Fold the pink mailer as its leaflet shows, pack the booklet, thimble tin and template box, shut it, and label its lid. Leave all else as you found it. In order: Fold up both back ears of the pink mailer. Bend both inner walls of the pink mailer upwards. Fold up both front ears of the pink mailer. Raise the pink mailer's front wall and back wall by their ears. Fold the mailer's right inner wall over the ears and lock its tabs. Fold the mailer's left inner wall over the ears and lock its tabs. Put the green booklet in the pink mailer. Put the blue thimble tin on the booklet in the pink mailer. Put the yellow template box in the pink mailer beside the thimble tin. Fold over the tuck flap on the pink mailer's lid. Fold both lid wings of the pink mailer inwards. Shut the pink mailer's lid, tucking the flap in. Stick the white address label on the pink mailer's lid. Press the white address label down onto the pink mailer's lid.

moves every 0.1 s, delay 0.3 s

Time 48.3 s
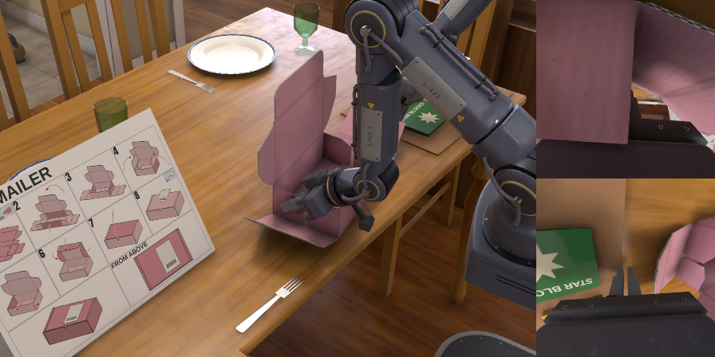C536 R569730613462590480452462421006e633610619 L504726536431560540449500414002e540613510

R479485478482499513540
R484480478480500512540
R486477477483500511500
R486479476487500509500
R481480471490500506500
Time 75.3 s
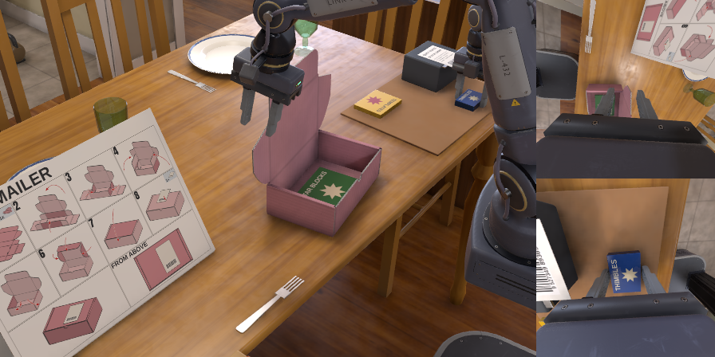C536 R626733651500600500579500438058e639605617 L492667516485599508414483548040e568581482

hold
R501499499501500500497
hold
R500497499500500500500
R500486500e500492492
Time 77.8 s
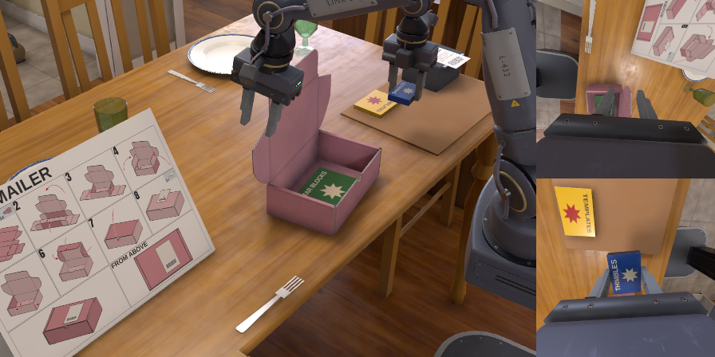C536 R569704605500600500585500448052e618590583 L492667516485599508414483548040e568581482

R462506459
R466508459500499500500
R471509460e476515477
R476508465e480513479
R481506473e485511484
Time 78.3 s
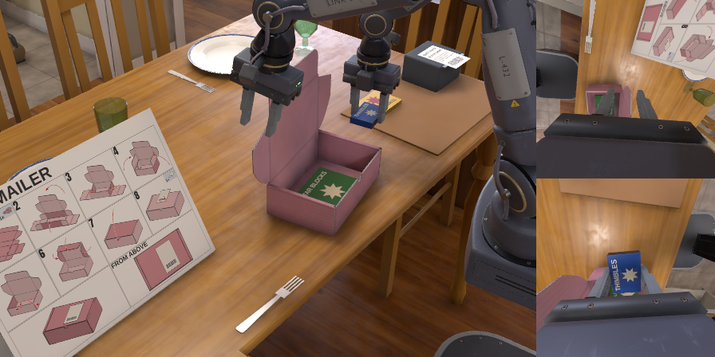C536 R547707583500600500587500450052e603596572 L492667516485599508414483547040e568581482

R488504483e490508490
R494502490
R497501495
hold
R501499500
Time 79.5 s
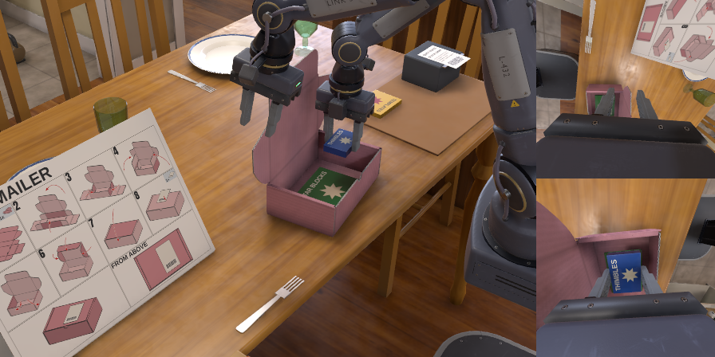C536 R536711568500600500587500451052e596602564 L492667516485599508414483547040e568581482

hold
hold
R498524500500500501490
R495546500500499501490
R496546500500499500490
R499533500
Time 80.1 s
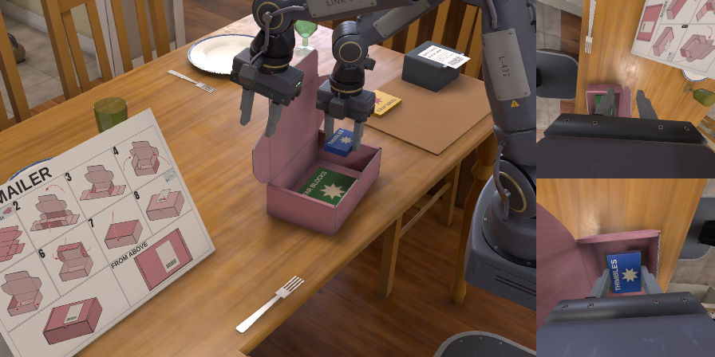C536 R535714568500600500587500451052e594604564 L492667516485599508414483547040e568581482

R501519500
R501511500500500501511
R501505500
R501499500
R502486500
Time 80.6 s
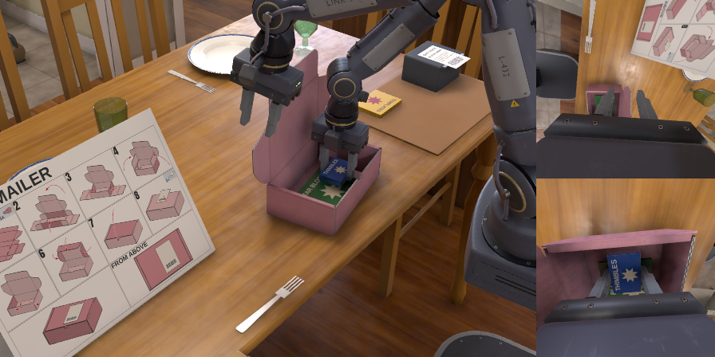C536 R534731568500600500587500451062e586614565 L492667516485599508414483547040e568581482

R502471500
R503457500
R504451502e521474498
R512458512e522476504
R521467524e524478513
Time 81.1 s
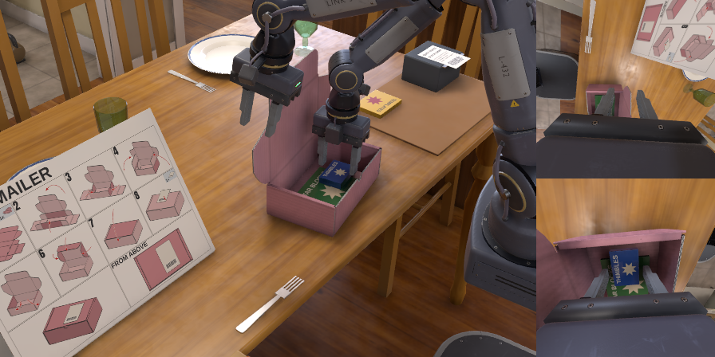C536 R534720568499600500587501452062e591607565 L492667516485599508414483548040e568581482

R530481537e523482522
R536491547499501499504e523485527
R536497553
R531499554500502500511
R526500557501504500500
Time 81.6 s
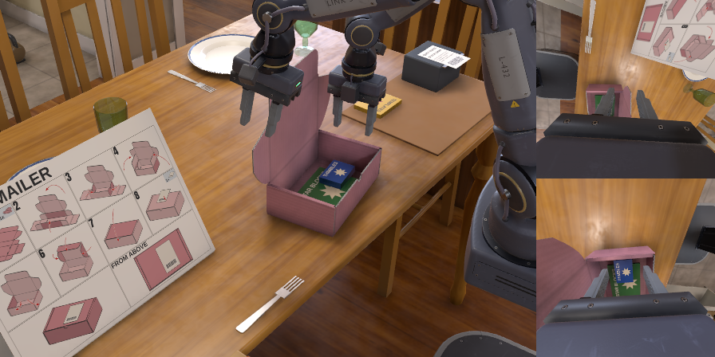C536 R546706583500600500587500451062e604595573 L492667516485599508414483547040e568581482

R521502559501505500511
R516504560500506500500
R514505562500506500509
R514506563500506500500e501517527
R514506561500506500505
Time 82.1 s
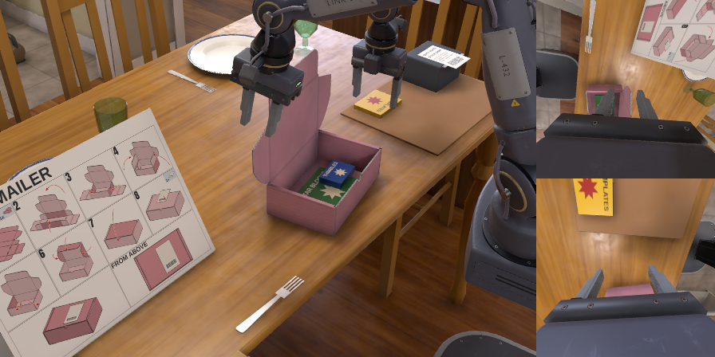C536 R558707613500600500583500445081e612596589 L492667516485599508414483547040e568581482

R511504551500505500500
R509503540501505500500
R506502527
R504500515
R502500507500501500500
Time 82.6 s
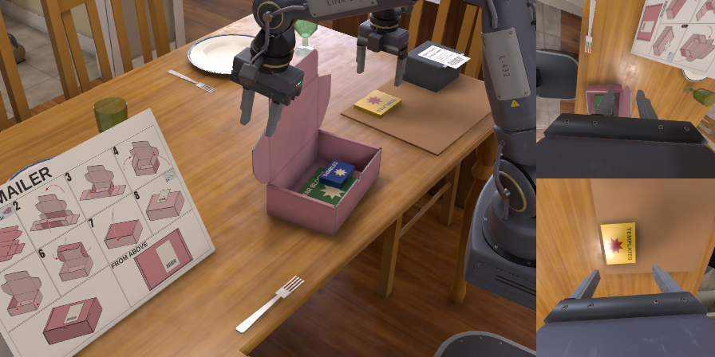C536 R565710643500600499577500436095e613605602 L492667516485599508414483548040e568581482

R501500501500501500503
hold
hold
hold
hold
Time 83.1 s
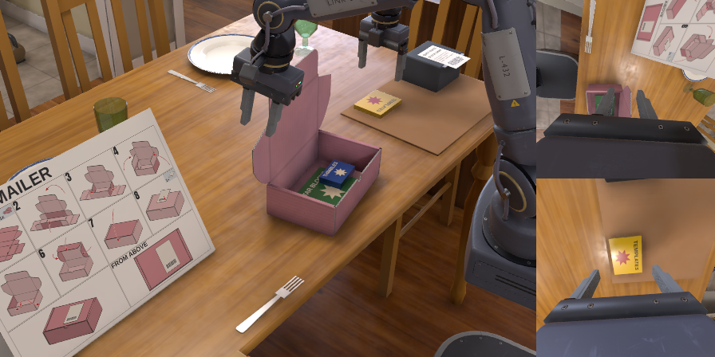C536 R565710647500600499576500435095e613607604 L492667516485599508414483548040e568581482

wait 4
R500499499
hold
R500499499
hold
hold
R501510499
R501523499
R502534499
R502538499501499501500
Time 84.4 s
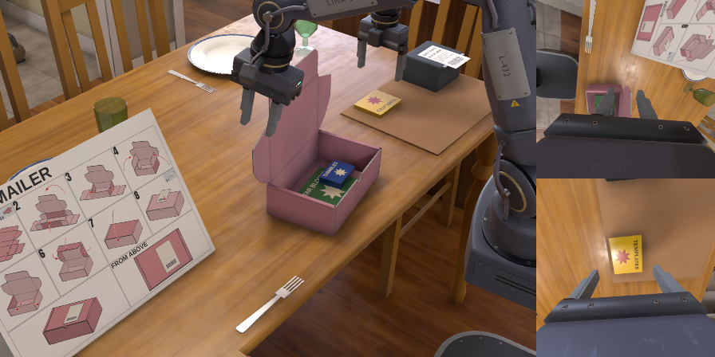C536 R565710647500600500576500435098e612607604 L492667516485599508414483548040e568581482

R502536498
R502528498
R502518499500500500500
R501511499
R500504500
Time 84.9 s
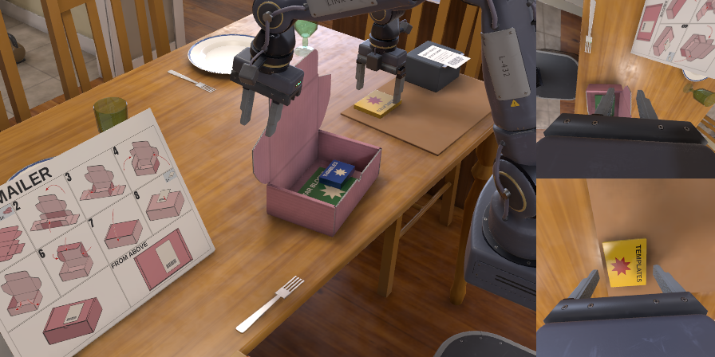C536 R566729647500600500577500436098e608616608 L492667516485599508414483548040e568581482

hold
hold
hold
R501499499500500500497
hold
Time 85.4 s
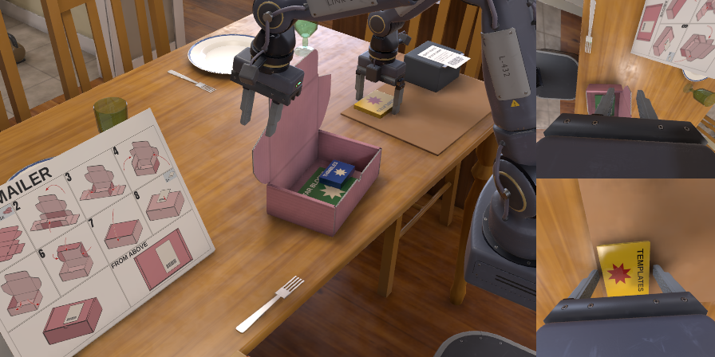C536 R566733646500600500577500436098e607619609 L492667516485599508414483548040e568581482

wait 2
R501499500
R501499500500500500497
hold
R501499499500500500497
hold
R500499499500500500497
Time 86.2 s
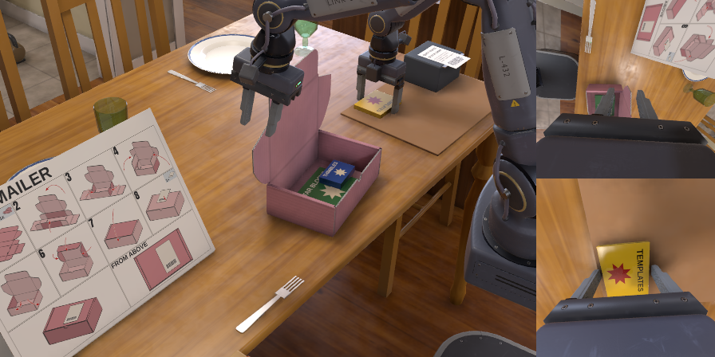C536 R566733646500600500577500436092e607619609 L492667516485599508414483548040e568581482

hold
R501499500500500500497
R501499500
R501499500500500500497
hold
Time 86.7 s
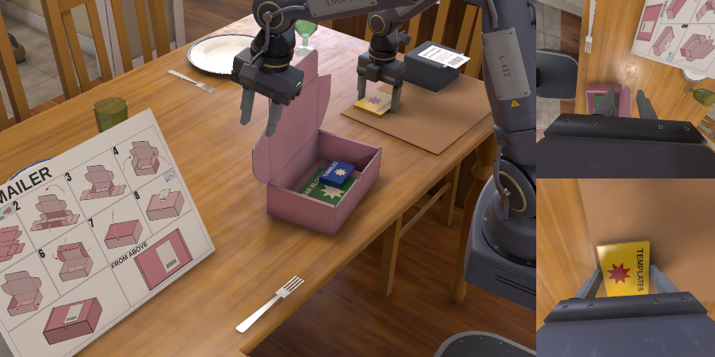C536 R566733646500600500577500436083e607619609 L492667516485599508414483548040e568581482

R501500499500500500497
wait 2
R501492499
R501480499
R500465500e507480490
R500453500e510475487
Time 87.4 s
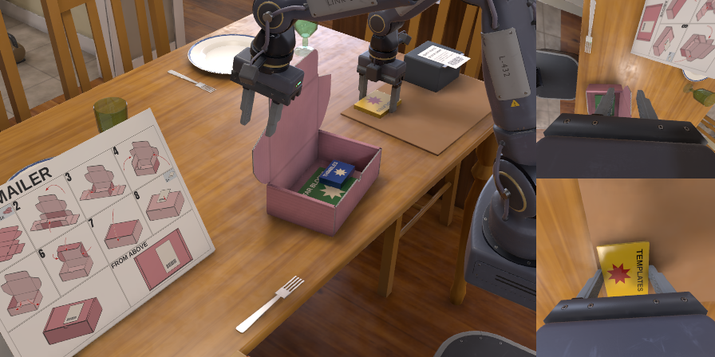C536 R566733646500600500577500436079e607618609 L492667516485599508414483548040e568581482

R499449497
R499451491500499500500
R496464479500498500500
R492480463500496500500
R488491449500495500500
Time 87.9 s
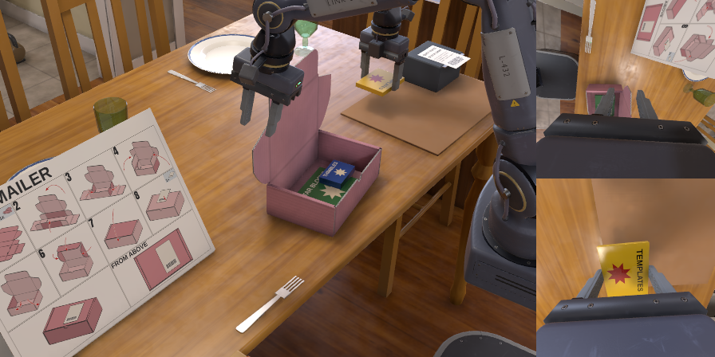C536 R566712646500600500577500436079e613605602 L492667516485599508414483548040e568581482

R487497441500495500500
R487499440500494500500
R487500437500494500500e491490471
R486501440500495500500e489493471
R484502439500495500500e487496472
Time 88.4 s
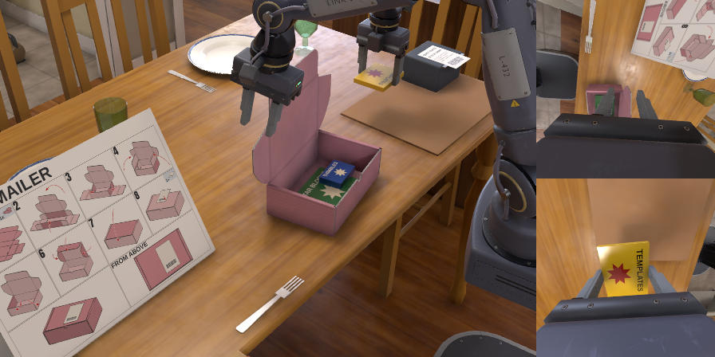C536 R560704622500600500582500442079e614596590 L492667516485599508414483547040e568581482

R482503442499495500500e486500474
R479503447
R476504451500498500500
R474504453
R473505455
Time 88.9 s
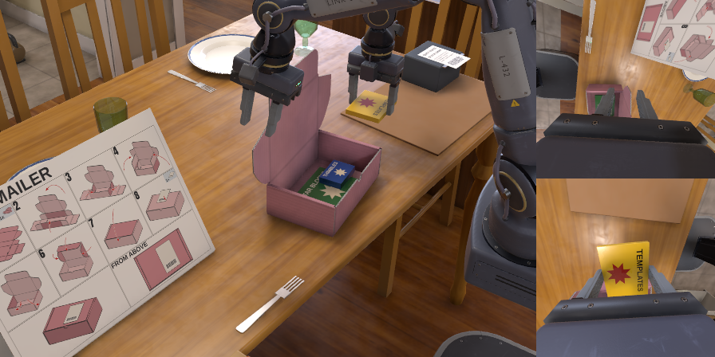C536 R551705591500600500587500450079e607594575 L492667516485599508414483548040e568582482

R472505455
R472505456
R471506454
R474505459
R479504466
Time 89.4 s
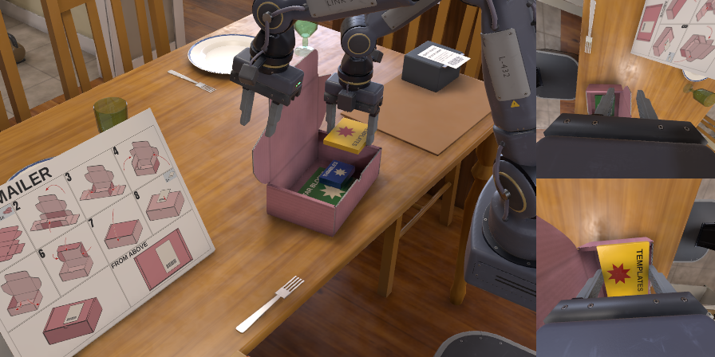C536 R537708566500600500587500451079e596601562 L492667516485599508414483548040e568582482

R486502477
R491501485e493509488
R496500492
hold
hold
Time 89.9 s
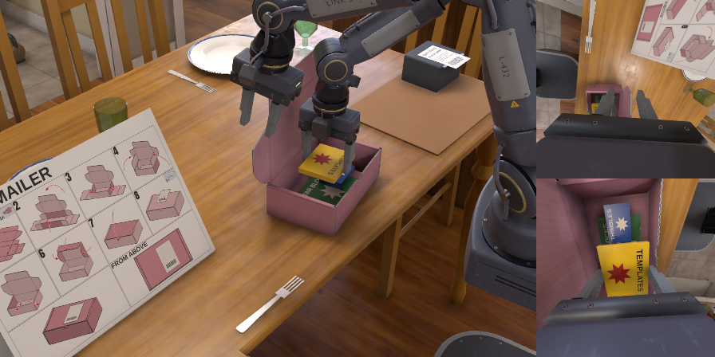C536 R525711548500600500587500451079e590608552 L492667516485599508414483547040e568582482

R501499501
hold
R499512502500500500490
R497535504500500500490
R497546505500500500490
